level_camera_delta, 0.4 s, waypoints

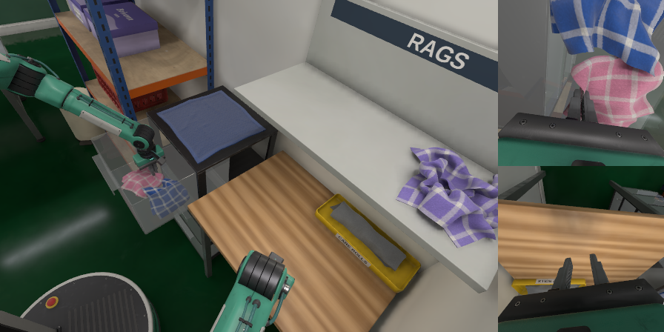R 118 660 220, 24 91 35, -83 0 56, 32. L -326 890 698, 2 100 2, -76 2 -64, 3. Base. Camera 1575, 7 76 65, 100 -9 0

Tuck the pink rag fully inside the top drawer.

R500500501500500500500 L492492502500500500499
